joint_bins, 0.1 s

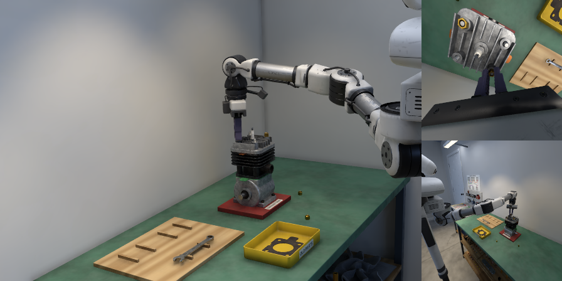R joints 52 106 -92 57 -75 97 149, 839 -254 249, 1 0 -100, -59 80 0, 12. Torso joints 661. Base. Camera -60 1241 680, 54 -80 -25, -84 -55 -6

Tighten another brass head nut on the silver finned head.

128 128 128 128 128 128 128 63 128 128 128 128
